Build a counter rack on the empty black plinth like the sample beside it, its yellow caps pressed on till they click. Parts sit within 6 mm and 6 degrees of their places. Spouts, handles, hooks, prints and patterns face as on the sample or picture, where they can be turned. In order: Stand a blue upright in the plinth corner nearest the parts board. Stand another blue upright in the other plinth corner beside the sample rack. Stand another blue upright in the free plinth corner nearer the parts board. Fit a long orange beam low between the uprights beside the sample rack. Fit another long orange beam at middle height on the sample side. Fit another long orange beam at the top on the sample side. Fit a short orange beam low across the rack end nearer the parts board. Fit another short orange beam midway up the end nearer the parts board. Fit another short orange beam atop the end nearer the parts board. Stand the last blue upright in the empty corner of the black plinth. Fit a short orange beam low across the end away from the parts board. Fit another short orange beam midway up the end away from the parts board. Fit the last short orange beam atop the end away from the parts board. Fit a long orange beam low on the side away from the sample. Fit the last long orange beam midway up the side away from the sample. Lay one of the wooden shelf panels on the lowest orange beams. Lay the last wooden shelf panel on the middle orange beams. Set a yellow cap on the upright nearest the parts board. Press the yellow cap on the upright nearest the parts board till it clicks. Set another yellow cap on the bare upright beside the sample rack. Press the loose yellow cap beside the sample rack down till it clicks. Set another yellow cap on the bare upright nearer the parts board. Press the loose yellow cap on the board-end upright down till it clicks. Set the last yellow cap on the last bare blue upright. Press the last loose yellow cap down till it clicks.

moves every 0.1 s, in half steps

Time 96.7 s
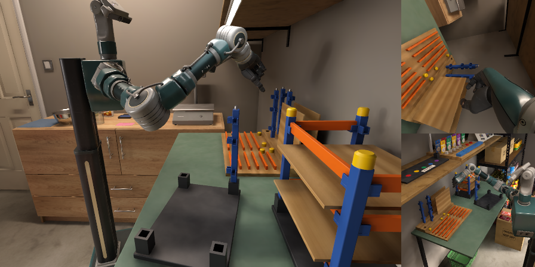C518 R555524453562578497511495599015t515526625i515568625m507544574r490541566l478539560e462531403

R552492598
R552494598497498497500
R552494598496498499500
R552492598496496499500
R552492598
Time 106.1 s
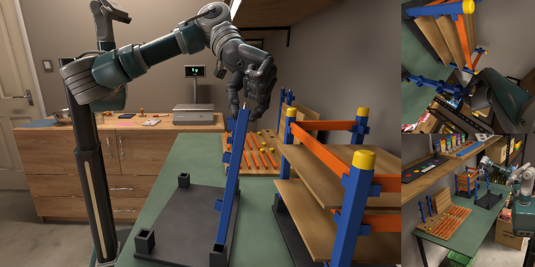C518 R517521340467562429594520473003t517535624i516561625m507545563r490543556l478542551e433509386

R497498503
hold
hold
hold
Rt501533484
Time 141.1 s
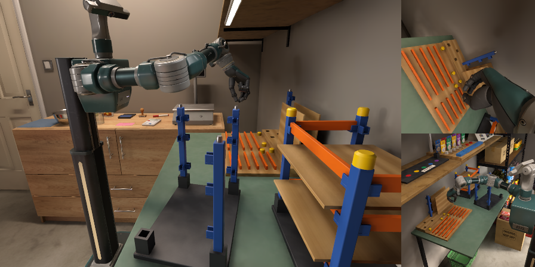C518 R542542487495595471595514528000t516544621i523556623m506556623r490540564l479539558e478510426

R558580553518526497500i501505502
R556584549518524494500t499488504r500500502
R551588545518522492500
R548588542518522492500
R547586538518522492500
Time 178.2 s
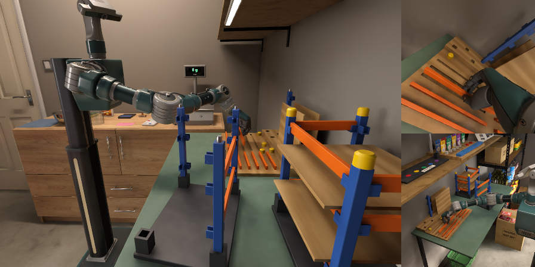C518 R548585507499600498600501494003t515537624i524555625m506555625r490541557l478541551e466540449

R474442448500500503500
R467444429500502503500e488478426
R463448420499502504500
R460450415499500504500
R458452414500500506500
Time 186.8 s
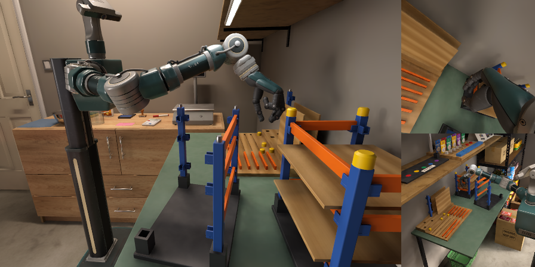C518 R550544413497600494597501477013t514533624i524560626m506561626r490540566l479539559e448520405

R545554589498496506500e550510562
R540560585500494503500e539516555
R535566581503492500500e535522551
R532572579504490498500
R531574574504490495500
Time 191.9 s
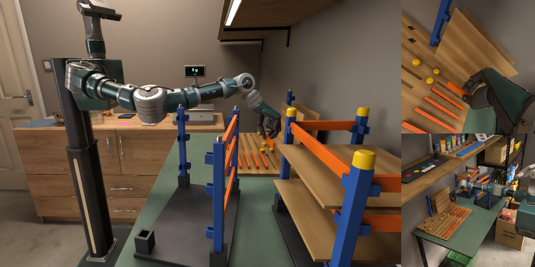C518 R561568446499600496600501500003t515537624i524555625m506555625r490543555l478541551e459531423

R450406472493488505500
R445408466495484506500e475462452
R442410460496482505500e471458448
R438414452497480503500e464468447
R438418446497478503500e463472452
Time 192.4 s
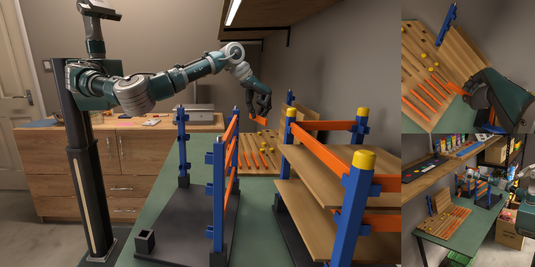C518 R547545436498600492599504515003t515537624i524555625m506555625r490543555l478541551e452522409

R436424442497474503500
R436428439499472502500
R433434434500470503500
R433438431500468503500
R433446428502466501500
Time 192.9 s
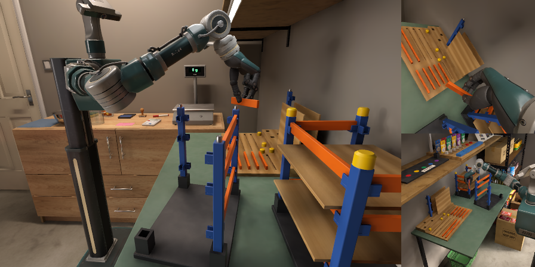C518 R530528418498600491591505541003t515537624i524555625m506555625r490543555l478541551e440517397

R430450426502466501500
R425460424500464503500
R421468426499462504500
R416486429500462506500
R413504432499462507500
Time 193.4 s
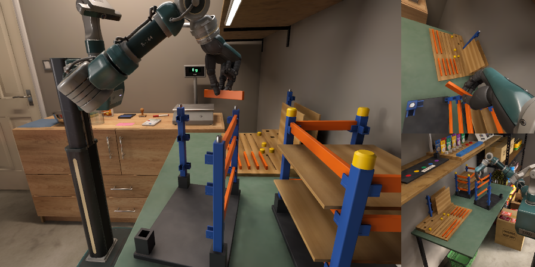C518 R510520399499600492573506568003t515537624i524555625m506555625r490543555l478541551e429514389

R415528439496462507500
R420550449496462507500
R432574462496462507500e449516477
R453592475495464509500e459522486
R477604490493468508500e481526494
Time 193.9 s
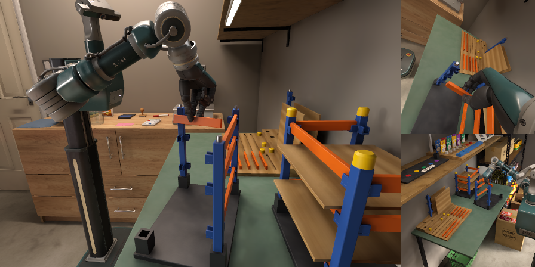C518 R493537388496599488546513588003t515537624i524555625m506555625r490543555l478541551e415518383

R500610506495472506500e499528502
R515606516496476505500
R520600523496480505500
R522588530497484503500
R518572534497488503500
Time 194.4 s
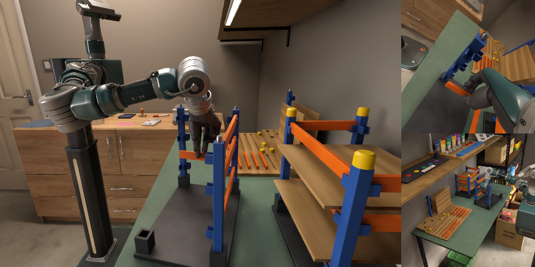C518 R498563392495599484528517595003t515537624i524555625m506555625r490543555l478541551e418526385

R514548533497492500500
R508526531
R503510521500498500500
hold
hold
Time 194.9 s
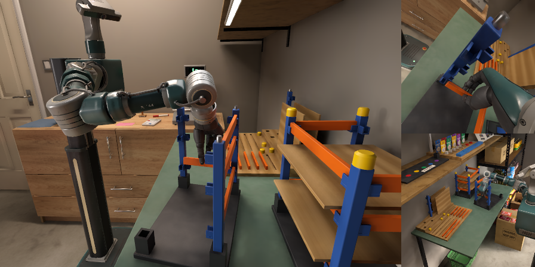C518 R500569397495598483525518595003t515537624i524555625m506555625r490543555l478541551e420529386

hold
hold
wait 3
R499498507503500497500i497489496
R499500513504502495500
R502504523504502495500
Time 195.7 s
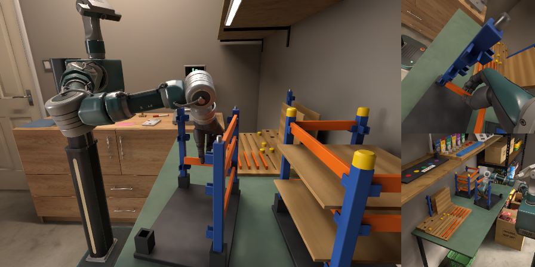C518 R500569398496599485526516595003t514537624i523555626m505555625r490543555l478541551e420529386

R503506527504502495500
R503508524
R501508514
R499508513
R501508514
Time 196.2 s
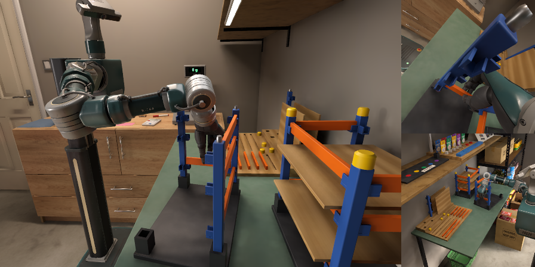C518 R501571403498599486527514595003t514537624i523555626m505555625r490543555l478541551e419531386

R501508508508500497500
R497508497519500493500
R494508492524500494500
R495510493522500496500
R497504497514500496500
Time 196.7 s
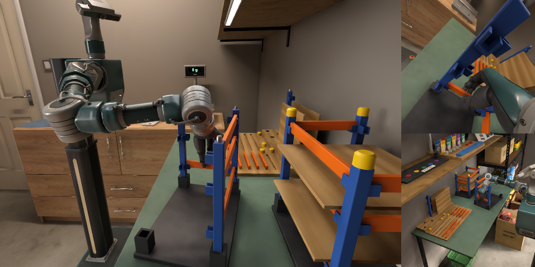C518 R501574402502600502527497596003t514537624i523555626m505555625r490543555l478541551e417533386

R497500500
hold
hold
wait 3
Rt501510497i499494498m500495498
Rt499500500i500499500m500499500
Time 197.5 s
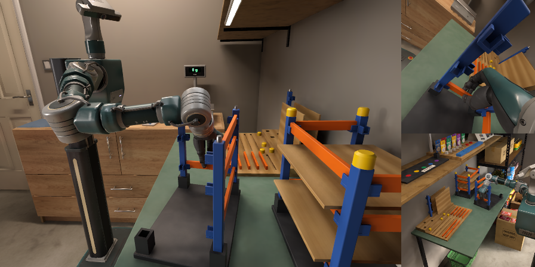C518 R501574402503600503527497596003t514537624i523555626m505555625r490543555l478541551e417533386

Rt500499500i500501500m500501500
Rt500499500i500502500m500502500
Rt500499500i500502500m500502500
Rt500498500i500503500m500503500
hold
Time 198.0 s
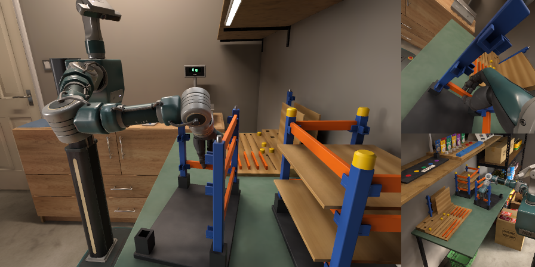C518 R501574402503600503527497596009t514534624i523558626m506558626r490543555l478541551e417533386

Rt501499500i500503500m500502500r500499502l500499501
Rr500498506l501498505
Rr500498504l500499504
Rr500499507l501498504
Rl500499504
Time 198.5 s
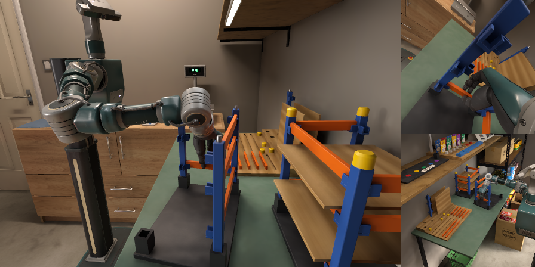C518 R501574402503600503527497596012t515533624i524561626m506560626r490541561l478539555e417533386

Rm501501500r500499504
Rl500501503
Rr500500501
R497492503
R497482503
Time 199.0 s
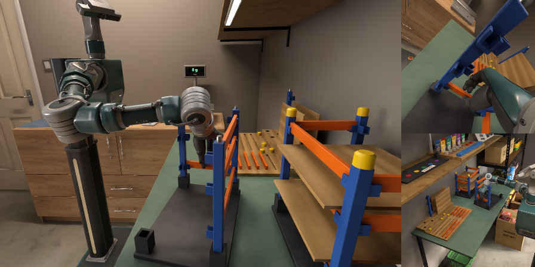C518 R501573402503600503527497596013t515533624i524561626m507561626r490540566l478539559e417533386

R495468496e505482497
R493458483e503480497
R490462472
R486474467
R489480480500504500500
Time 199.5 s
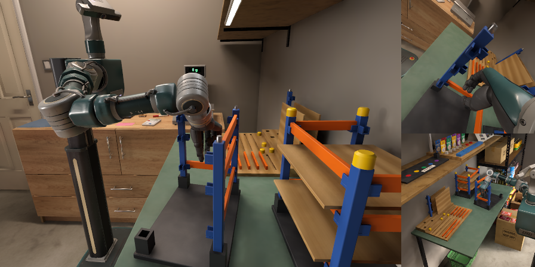C518 R499565396503600503527496596013t515533624i524561626m507561626r491540566l478540560e417529385

R492482509500508500500
R500478545498514499500
R515474571497524497500
R529470583497534497500
R537470585497540497500
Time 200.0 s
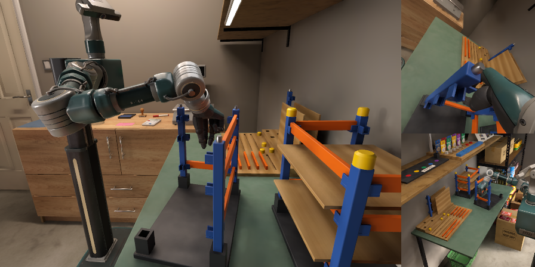C518 R502560407504600501543498590013t515533624i524561626m507561626r491540566l478540560e414528384

R541472584498542496500
R541476584498542496500
R542484586497542497500e534498513
R543494588497542497500
R543506591497542495500
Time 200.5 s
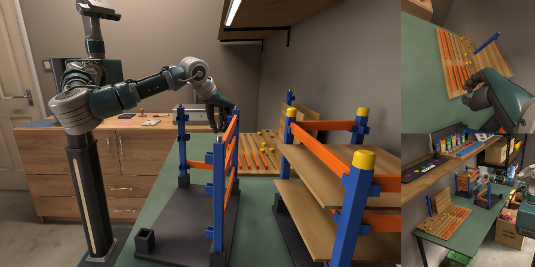C518 R515556431505600495576499566013t515533624i524561626m507561626r491540566l478540560e422528387

R542522595497542495500
R545532592497542497500
R550542586497542497500
R560548571498542499500
R571550556501540498500
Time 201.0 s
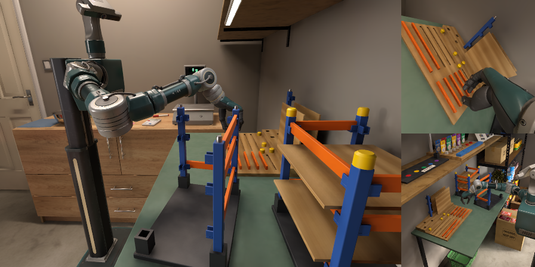C518 R530566451504599490594499534013t515533624i524561626m507561626r491540566l478540560e438534398

R582548534504538501500
R590548515506538502500
R594548499509536502500e556508567
R592550492510534501500
R581550489508528499500
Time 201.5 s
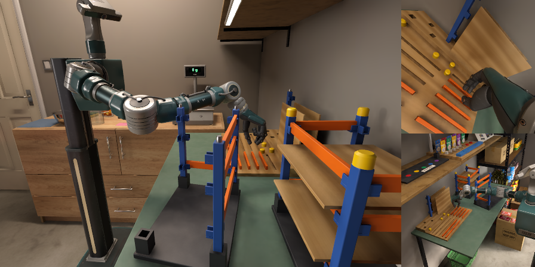C518 R553579453500600496600500503013t515533624i524561626m507561626r491540566l478540560e453538416

R563554491507522498500
R539548494504514498500
R517538496503508500500
R505520497
R500508497
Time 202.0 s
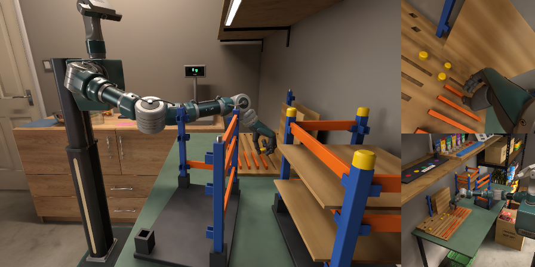C518 R560588452499600499600500494013t515533624i524561626m507561626r491540566l478540560e458541426

hold
hold
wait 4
R496504502
R496510502500500497500
R496520502
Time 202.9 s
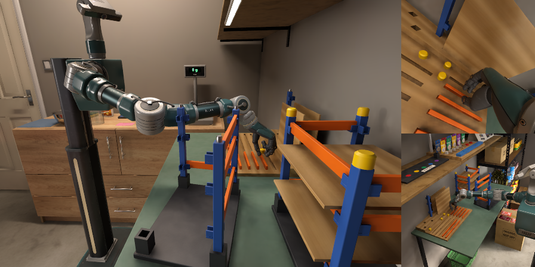C518 R560590452501600499600499494013t515533624i524561626m507561626r491540566l478540560e457542426

R496524502
R496522502
R499514502
R499506502
hold
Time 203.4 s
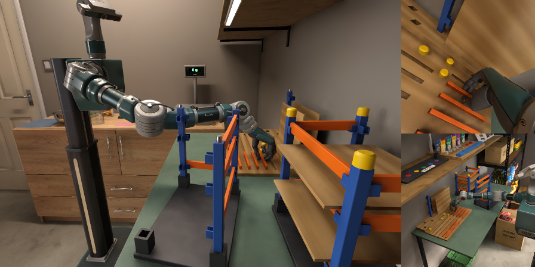C518 R560594452501600499600499494013t515533624i524561626m507561626r491540566l478540560e457544426

hold
Rt500505500i500493499m500494499
hold
Rt500505500i500494500m500494500
Rt500501500i500500499m500495500
Rt501508497i499497498m499497498
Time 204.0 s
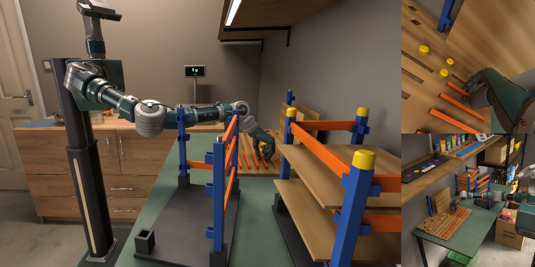C518 R560594452501600499600499494005t515535625i524556625m507555626r491540566l478540560e457544426

Rt502516494i498493497m499495496r500500497l500500498
Rt503522491i498491497m499492495l501500497
Rt502520492r500500497
Ri498490497r499500497l501501498
Ri498490496l500500498
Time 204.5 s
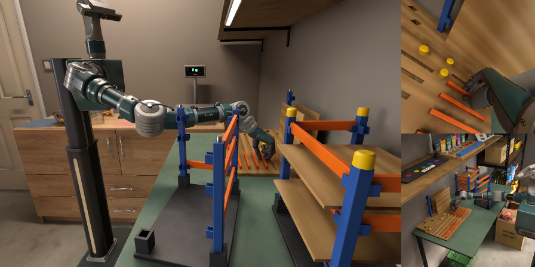C518 R560594452501600499600499494003t515538624i523556626m506556625r490540561l479540556e457544426

Rr500500497l500500498
hold
Rr500501497l500501498
R496492502
R496482502
R496462502r500501498l500501498
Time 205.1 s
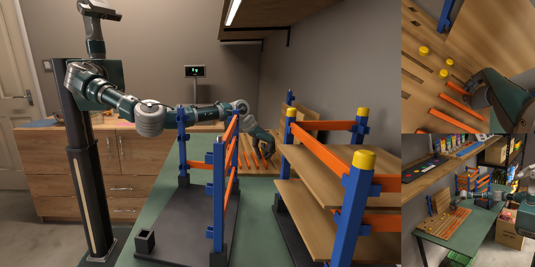C518 R560593452501600499600499494003t515538624i523555625m506556625r490541558l478541553e457544426

R494440500
R490420496496496502500
R479414490495492503500t502518493r499501499e504458477
R471406485495490506500
R464404477493488508500
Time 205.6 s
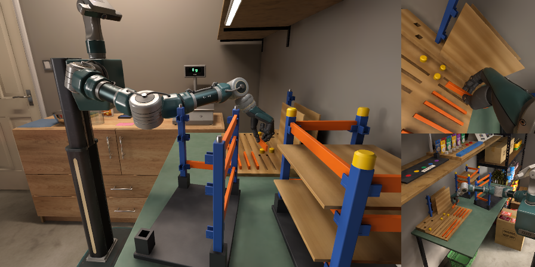C518 R556572449498600496600502499003t514538624i523555625m506556625r490542556l478542551e456535420

R460402473491484508500
R454402468491480508500
R449404461493476508500
R444410454495474506500
R441418446496472505500
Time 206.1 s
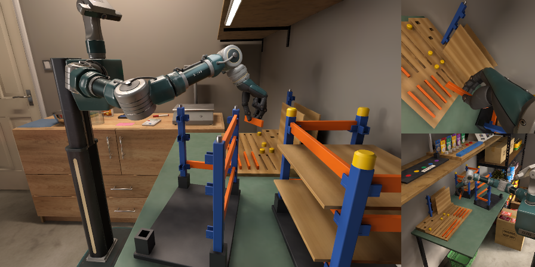C518 R543548439494599489598508519003t514538624i523555625m506556625r489542556l478542551e452525410

R439422442497470503500
R437426438499468504500
R436430436499466504500e462468459
R434434435499464504500
R431436433500464503500
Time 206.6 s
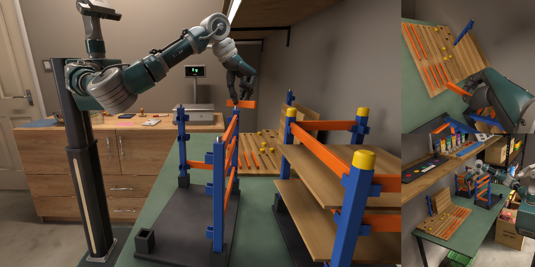C518 R527529422496599487587510547003t514538624i523555625m506556625r489542556l478542551e441518398

R428444430500464503500
R427450426499464502500
R424462426497464503500
R421474426497464503500
R418492429497464503500
